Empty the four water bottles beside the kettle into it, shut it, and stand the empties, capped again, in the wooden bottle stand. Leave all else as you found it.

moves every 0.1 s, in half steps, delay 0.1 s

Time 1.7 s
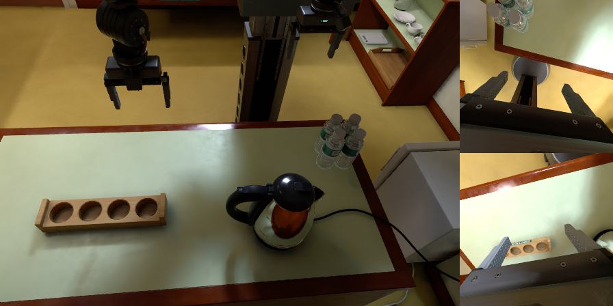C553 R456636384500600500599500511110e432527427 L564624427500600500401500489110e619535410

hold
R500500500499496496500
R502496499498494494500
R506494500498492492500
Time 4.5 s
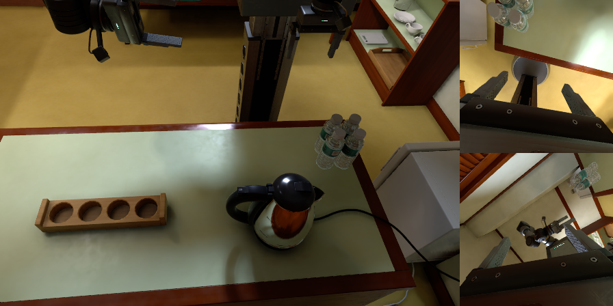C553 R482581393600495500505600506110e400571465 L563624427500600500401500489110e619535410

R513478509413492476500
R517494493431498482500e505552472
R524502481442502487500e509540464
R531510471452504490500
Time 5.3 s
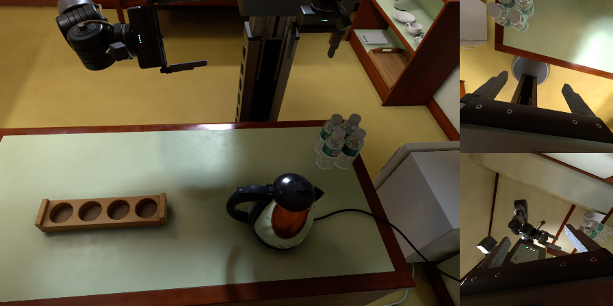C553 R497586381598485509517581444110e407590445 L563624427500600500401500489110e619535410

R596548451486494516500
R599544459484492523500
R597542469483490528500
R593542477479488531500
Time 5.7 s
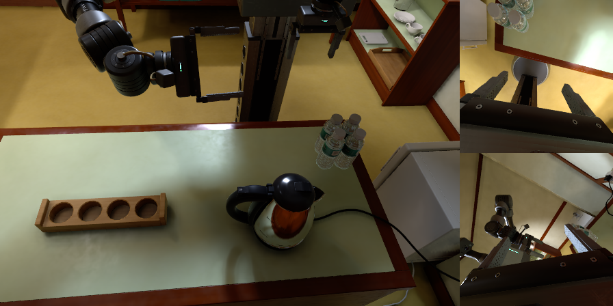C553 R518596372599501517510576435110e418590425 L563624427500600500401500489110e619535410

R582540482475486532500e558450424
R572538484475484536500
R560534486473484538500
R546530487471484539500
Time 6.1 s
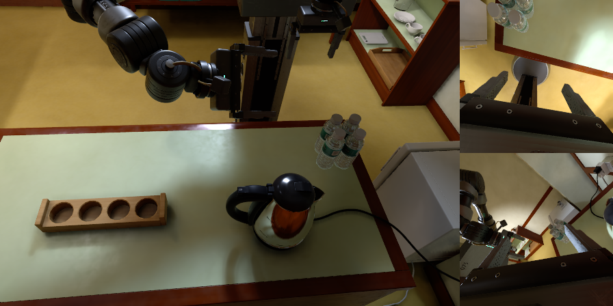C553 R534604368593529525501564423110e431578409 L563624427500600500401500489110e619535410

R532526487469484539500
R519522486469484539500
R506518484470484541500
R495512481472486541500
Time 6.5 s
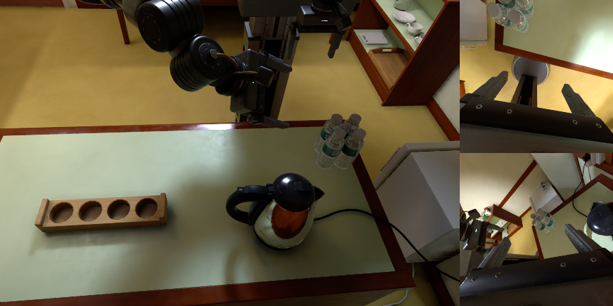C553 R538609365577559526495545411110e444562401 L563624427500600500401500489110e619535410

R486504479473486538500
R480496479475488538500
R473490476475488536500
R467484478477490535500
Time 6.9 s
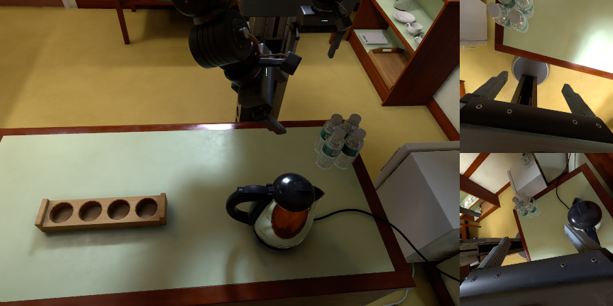C553 R534609360555581518495525403110e455546400 L564624427500600500401500489110e619535410

R465480478478492533500e541442505
R466476480481492530500
R466476482485494527500
R469474486486494525500
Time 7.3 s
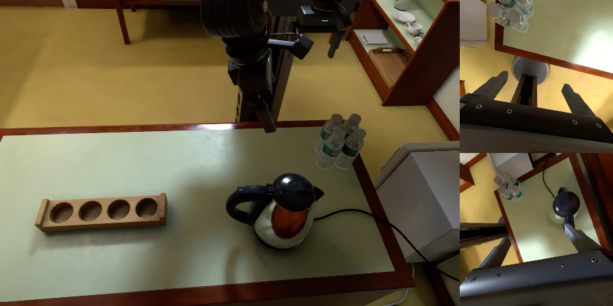C553 R526604356535593508496510401110e463534401 L563624427500600500401500489110e619535410

R474476488487496520500
R476478490488496518500
R481482493492498515500
R486486494494498510500
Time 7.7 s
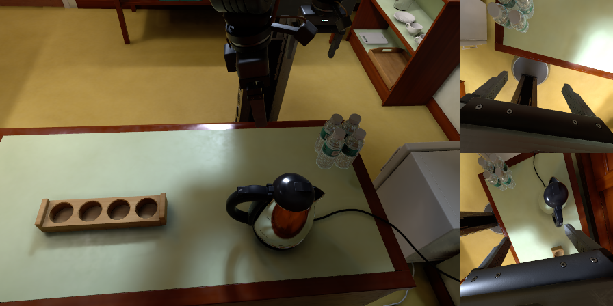C553 R521600354522598501498501400110e468527404 L564624427500600500401500489110e619535410

R491490496498500507500
R496496499
hold
hold
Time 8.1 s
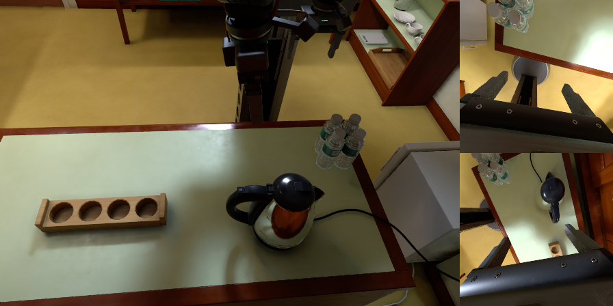C553 R520598353519598500498500400110e469525404 L564624427500600500401500489110e619535410

R509508494500500500460 L500500500500454500460e497478511
R519520486500500500460 L500500500500408500460
R536540473500500500460 L502500499500388500460e499490504
R552556463500500500460 L502500499500386500460
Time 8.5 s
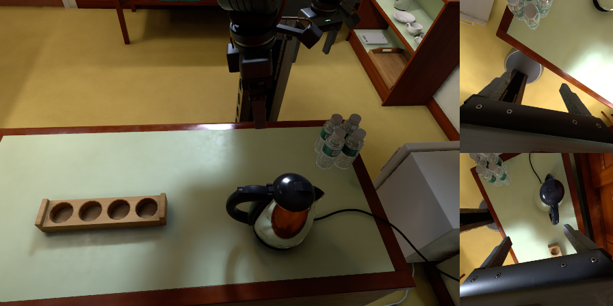C553 R525604349519598500498500400084e473528401 L563624427500600500427500432079e619532411

R560564455498500501460 L501500498500386500460
R564566453498500501471 L502500499500386500460
R563566456 L501500502500388500460
R563568456 L499500502500386500460
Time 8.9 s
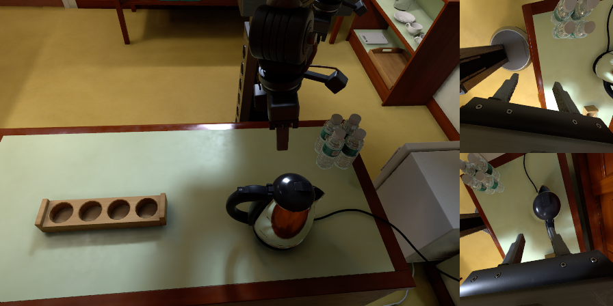C553 R537616341519598500498500400048e489538394 L564624427500600500491500400069e619534411

R560566455 L500500500500386500460e500502500
R557560458 L501500498498394501460
R545546469 L502502485495430504460
R528528480 L501504466492470508500
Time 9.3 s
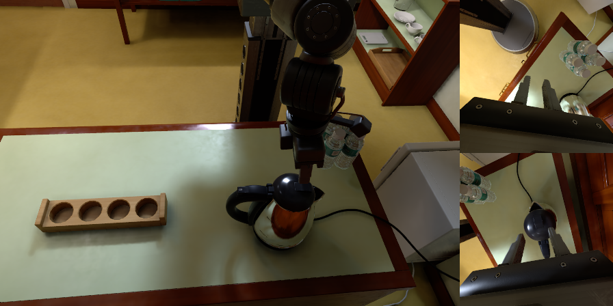C553 R549630332519598500498500400048e507550390 L564625424498600498559499419004e619534410

R512510491 L502508437483488515500
L501514413477490521500
L503516398473488522500
L505514391471486524500
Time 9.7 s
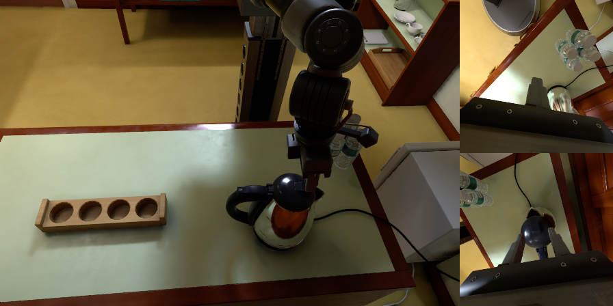C553 R550630331519598499498500400048e509552390 L564627409487598483566496425000e629539408

L505514391469486525500e558538492
R500500500 L507514390469488525500e557540495
L505512391469488525500e556562491
L505510389468486525500e558576491
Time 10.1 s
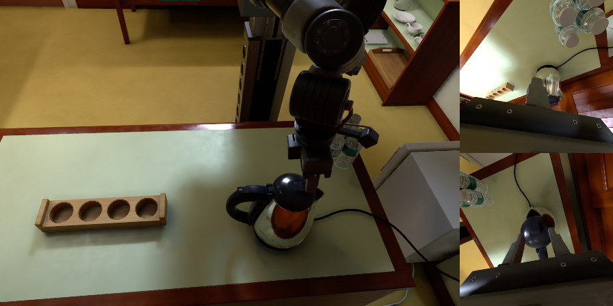C553 R550630331519598499498500400048e509552390 L565630385473588462574493433000e641549406

L505512391469486525500e555576495
L507512390469486525500e549574499
L508510392469486525500
L508508392468488525500
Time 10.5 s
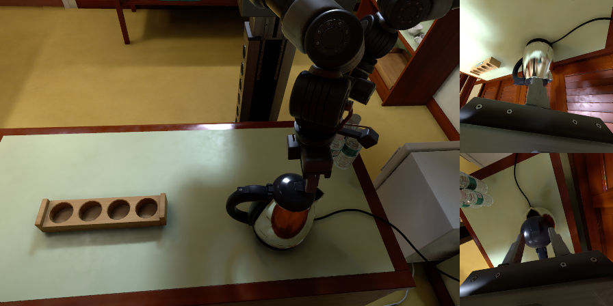C553 R550631331519598499498500400048e509552390 L567633359463570439582494443000e652565406

L507508390468486525500
L510508392469486525500e528580511
L509508396469488523500e515568508
L511508404471488522500
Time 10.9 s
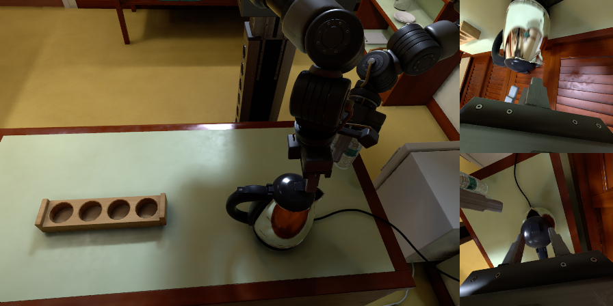C553 R550631331519598499498500400048e509552390 L569635337459548422588498452000e658581407

L509504427478490516500
L506500453484494511500
L500498477489498507500
hold
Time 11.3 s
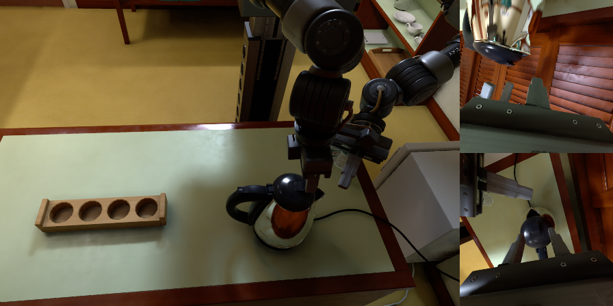C553 R550631331519598499498500400048e509552390 L570636328460538417590500456000e657589408

hold
L500498500
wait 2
R502508501500498500500 L490508501
R505520503 L478520504500498500500
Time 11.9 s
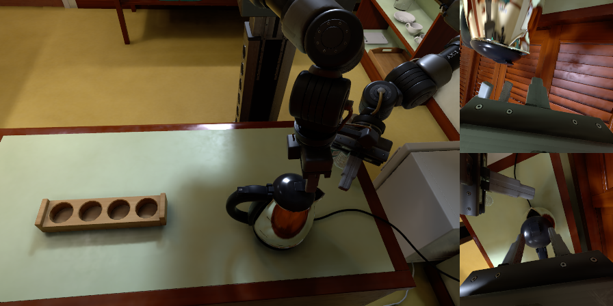C553 R550631331519598499498500400048e510553390 L570636328459537417590500456000e656590408

R509536504 L466532505
R511544503 L462538504
R511544503499498498500 L472538504
R509536502 L486530502
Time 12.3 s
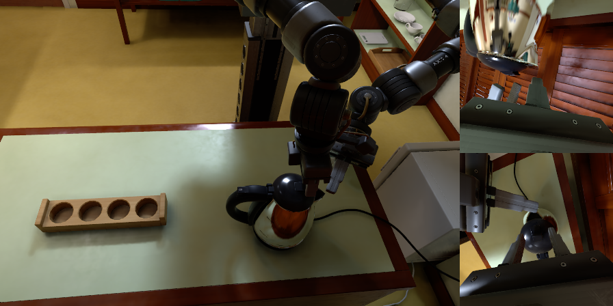C553 R552638332519598500499500400048e510558389 L563643329460537416590500457000e650595407

R507522502 L496518501500498500500
R504512501 L501510502
hold
hold
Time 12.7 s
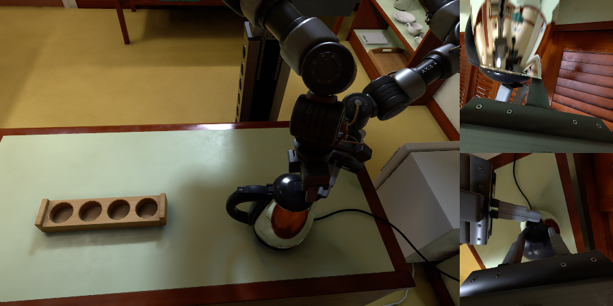C553 R553643332520598500500500400048e510560389 L562646329461537416591500458000e648597407

hold
R500504500500500500460
R500502500500500500460
R500502500500500500460
R499504498500500500463
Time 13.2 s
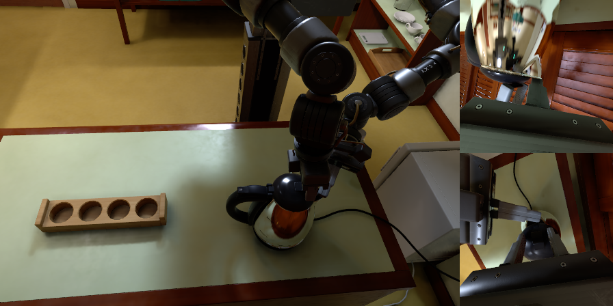C553 R553642332520598499500499400030e510560389 L562646329461537416591500458000e648597407

hold
hold
hold
hold
R498500501500500494500
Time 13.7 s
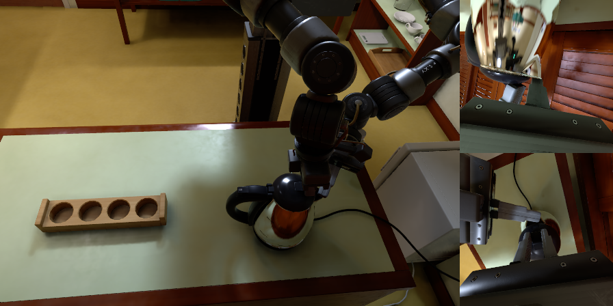C553 R553642332520598500500500400021e510560389 L562646329461537416591500458000e648597407

R498490499500500485500
R496484499500500477500
R492478500498500471500
R489476499500500469500
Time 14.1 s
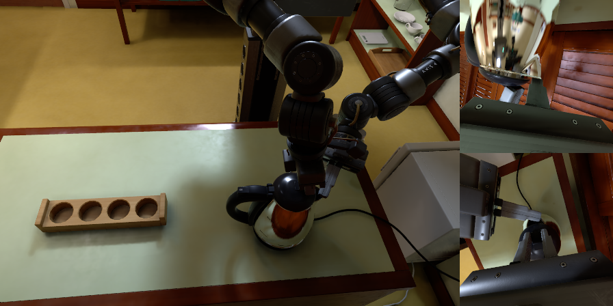C553 R553640332534594499500499400021e497559388 L562646329461537416591500458000e648597407

R489474499499500467500
R487474499501498465500
R485474500500498463500 L502504499
R484476500500500463500 L513492501
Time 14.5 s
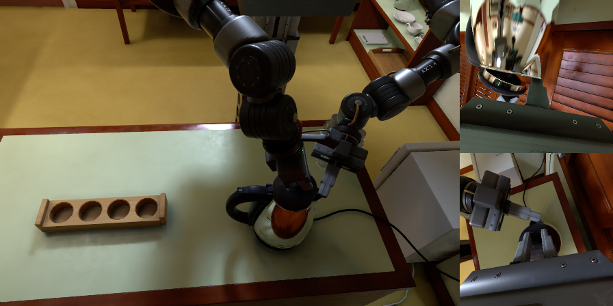C553 R550635332557582500500499400021e479564388 L562646329461537416591500458000e648597407

R484476500500500463500 L527478501502502499540
R482478501501500465500 L539458508503504497540
R482478501500500463500 L544454517506508490540
R480480501500500463500 L535470528508516483540
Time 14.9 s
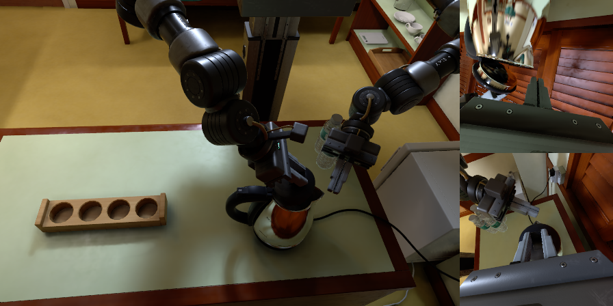C553 R546630332580561500500499400021e463572391 L570638331459541419589497454023e657590408

R477482500500500463500 L521492538511522478532
R475482501500500463500 L512504544514526475500e519446503
R475482501500500463500 L511508547514528474500e515444500
R475486501500500463500 L511508547513528474500
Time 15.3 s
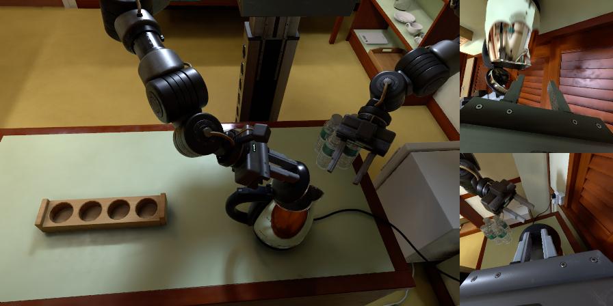C553 R541627332593537500500500400021e454584395 L573639341453556432576487437048e662580409

R475488501500500463500 L511510549513526474500
R475488501500500463500 L513506548513526474500
R476492502498500463500 L513508548513528474500
R473494501500502463500 L513508546513528474500
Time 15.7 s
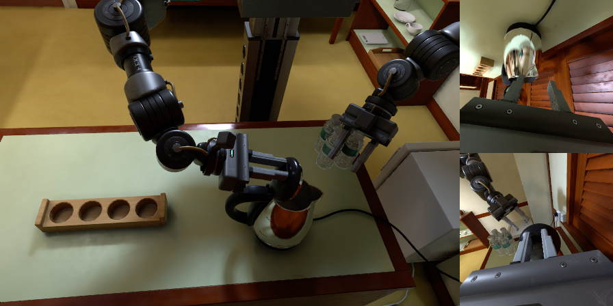C553 R536625332599514500500499400021e450596399 L575640349453569445561481423048e663570410

R473496501500502463500 L511508547513526474500
R475498501500500461500 L513508548513526474500
R476500502498500461500 L515506548513528474500
R478502502498500461500 L515506548513528474500
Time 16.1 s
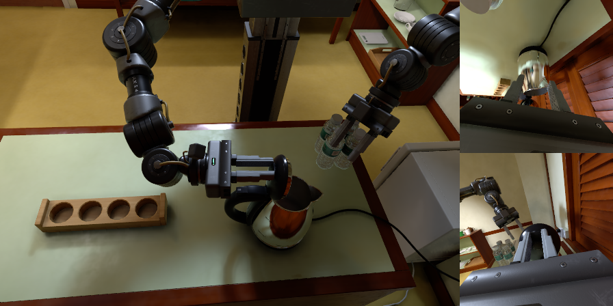C553 R530625332599486500500499400021e452610403 L578642359459582461540479411048e660562409

R478504502500500463500 L515506548513526474500
R480506501500500463500 L516506550515526473500
R480508501499500465521e561544502 L516506550515528473500e465460495
R488506501500500477500e545524498 L517506547513528474500
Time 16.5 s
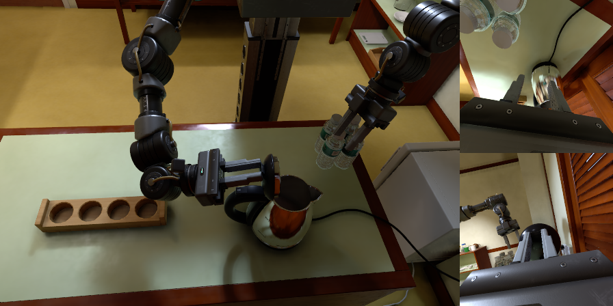C553 R524626332591459500500500400028e461622405 L582644371471594480515483403048e654554408

R501502502499500490500e520508499 L519506547513526474500
L517504547513526474500
R500500500 L517502545513526474500
R487504499 L517504545513526474500
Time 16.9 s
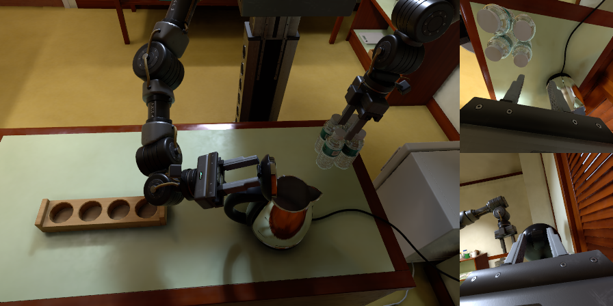C553 R524627332590457500500499400042e464623404 L585645381488599493493492401048e645548408

R475512501 L516504543512526476500
R471514502 L513502532509520481500
R473512501 L510502520506512486500
R485508500 L505500511504506493500
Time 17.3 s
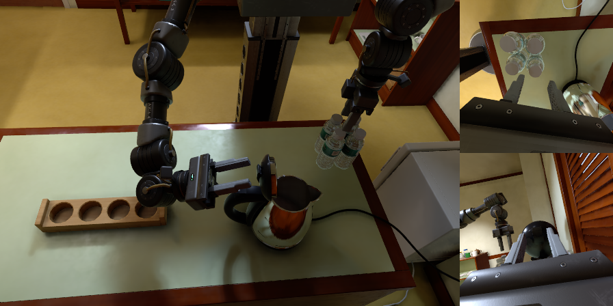C553 R518629332590457500499499400042e464623404 L588645386499600499480499402048e638545407

hold
hold
R500498500
L500500500
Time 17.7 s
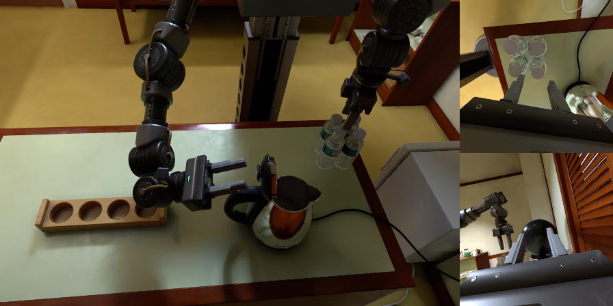C553 R518630332590457500500499400042e465623404 L588645387500600500479500402048e637545407

hold
R501500502501500502522 L500502500
R501502512500502506500 L501516498
R502506529499502513500 L501530498498500501500
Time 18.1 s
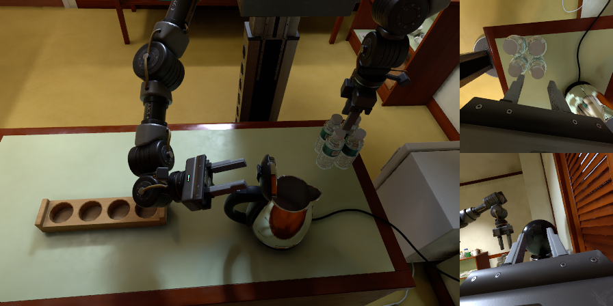C553 R518630333591459499499499400045e462623405 L588647387500600500479500402048e637546407

R502512551500502523500 L499546498
R501516572501502533500 L499556498
R501520587502502539500 L501548498
R502520591503502541500 L502530499500500500460
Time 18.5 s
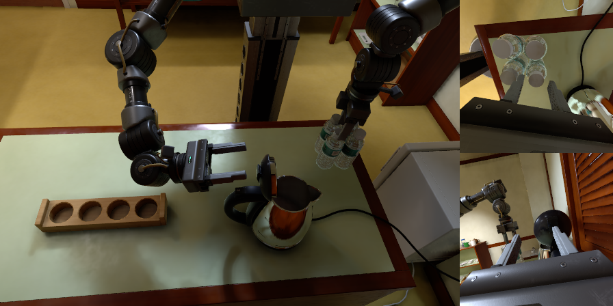C553 R518633349598482497497500400064e439619417 L588658386500600500479500402048e636553404

R501520589501502541500 L501514502500500500460
R500518583500502537500 L501504502498500501460
R499514565502500529500 L500500500498500501460
R499510544501500520500 L500498500500500500468
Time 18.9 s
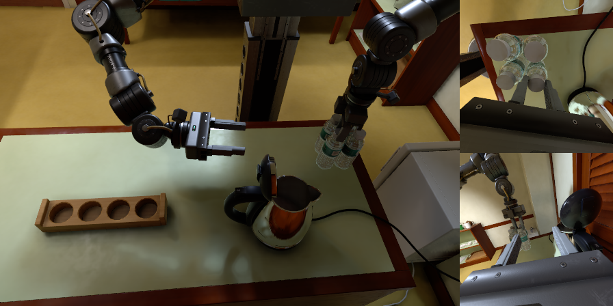C553 R519636363600504496496500400064e423608426 L588659386500600499480499402031e636555404

R499506521
hold
hold
hold
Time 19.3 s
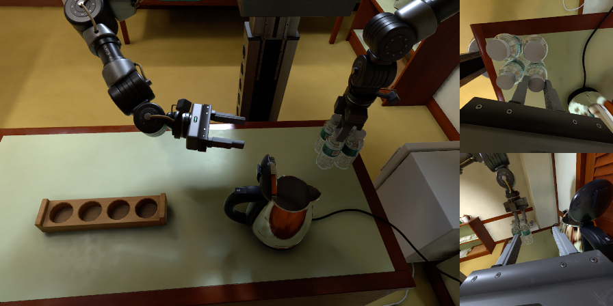C553 R518637366600508496496500400064e421606427 L588659386500600500480500402031e636555404

hold
hold
hold
hold
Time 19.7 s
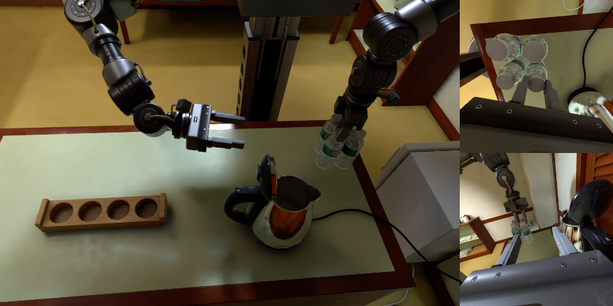C553 R518637366600508496496500400064e421606427 L588659386500600500479500402031e636555404

hold
hold
R516500504 L498488499
R534500511 L495480497500502500500
R562500520 L492468494500506500500
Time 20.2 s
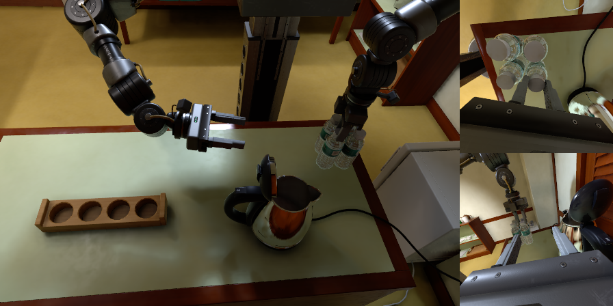C553 R521637366600508496496500400064e422607427 L588657386500600500479500402031e636554404

R585500529 L487458491500514500500
R600502533 L485456490500524500500
R603502534 L483458490500530500500e482462509
R600502533 L483462492500534500500e480464510
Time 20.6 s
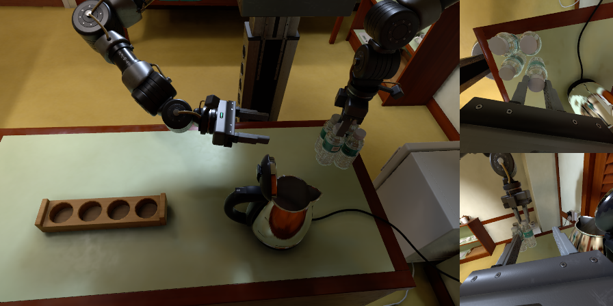C553 R539638372600508496496500400064e429612422 L585650384500600500467500406031e633547406

R593502530 L481462493500536500500e480466510
R571502524 L481464493500538500500e482470509
R544500517 L483464492500538500500e482470509
R519500507 L481464493500536500500e482470511
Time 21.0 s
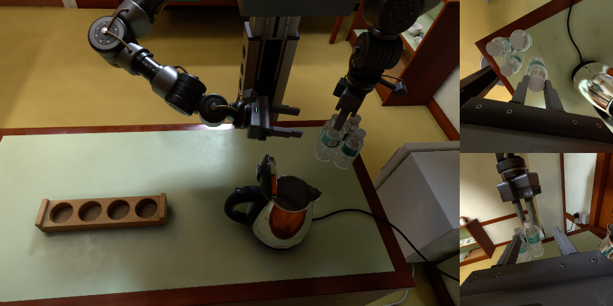C553 R556638378600508496496500400064e436617418 L581642382500600500442500418031e628540408

R505500503 L481462493500536500500
L481462493500536500500
L481462493500538500500
L481464493500538500500
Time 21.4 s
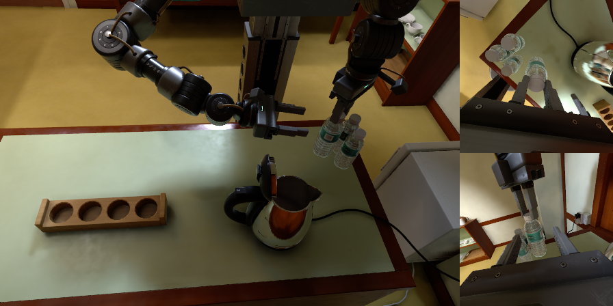C553 R558638378600508496496500400064e437617417 L577634380500600500423500437031e624534410

L483464492498536501500
L483464492500534500500
L483466492500532500500
L488476495500524500500
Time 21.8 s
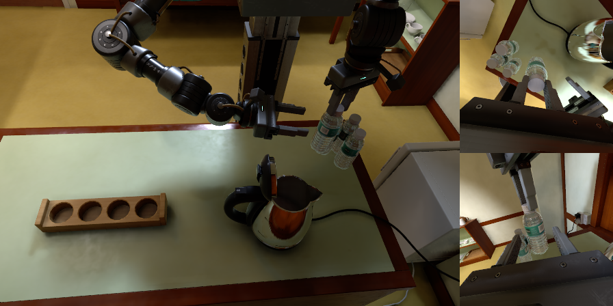C553 R558638378600508496496500400064e437617417 L574627379500600500409500459031e620529413

L493484498500516500500
L498490499500508500500
hold
hold
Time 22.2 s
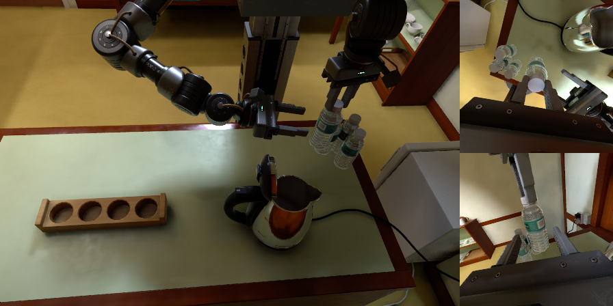C553 R558638378600508496496500400064e437617417 L572624378500600500405500469031e618528414

hold
hold
hold
L501500502
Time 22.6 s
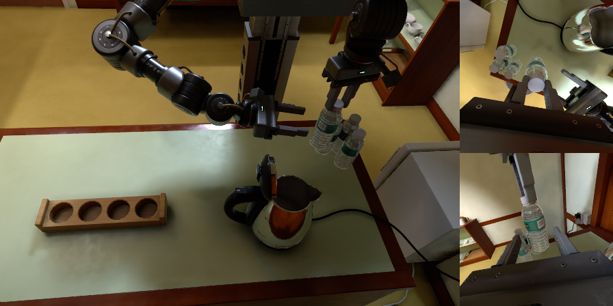C553 R558638378600508496496500400064e437617417 L572624378500600500405500469031e618528414

hold
hold
L500498500
hold
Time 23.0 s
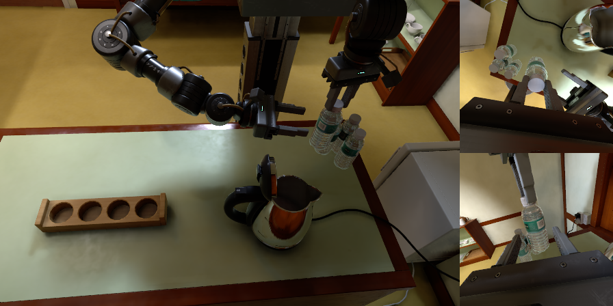C553 R558638378600508496496500400064e437617417 L572624378500600500405500469031e618528414

hold
R513500503
R528500503501498502500
R547502504
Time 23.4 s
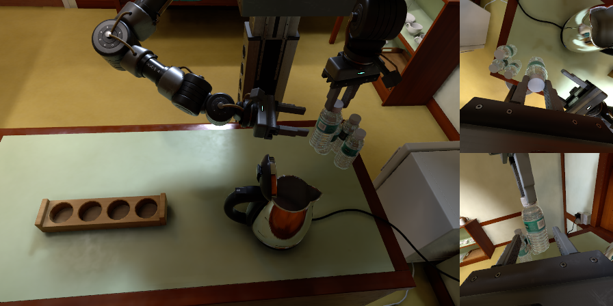C553 R560638378600508496496500400064e439618416 L572624378500600500405500469031e618528414

R559504503
R563506502
R554504500
R537502500
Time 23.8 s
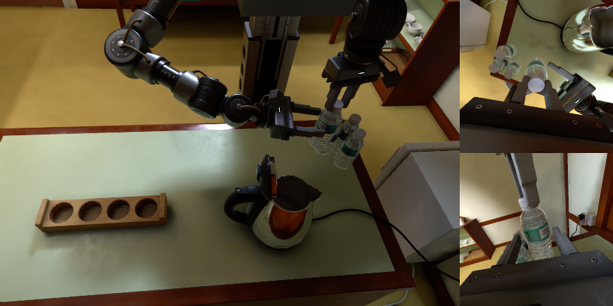C553 R572639379600509497497500400064e448622412 L572624378500600500405500469031e618528414

R525502499
hold
R502500501
hold
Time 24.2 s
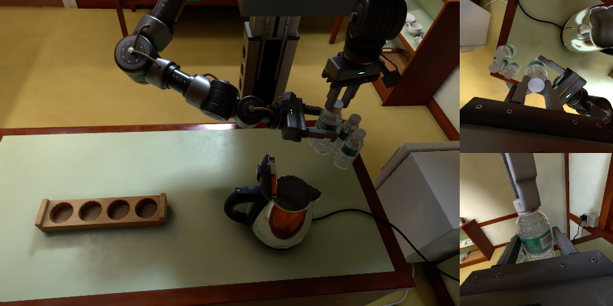C553 R576640378600509497497500400064e451622410 L572624378500600500405500469031e618528414

R501498502500500500496
hold
hold
R502500499500500500496
